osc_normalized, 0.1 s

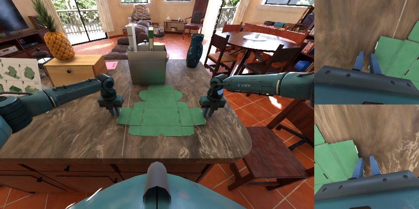R 551 -280 23, -1 -3 -100, -2 -100 3, 19. L 559 235 22, 1 3 -100, 1 -100 -3, 19. Base. Head 0 43. Camera 112 0 511, 73 0 -68, 0 -100 0

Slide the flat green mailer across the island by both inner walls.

[0.000, 0.013, 0.032, -0.009, 0.000, -0.002, 0.63, 0.001, -0.010, 0.031, 0.009, 0.000, 0.002, 0.64, 0.000, 0.000, 0.000, 0.000, 0.000]
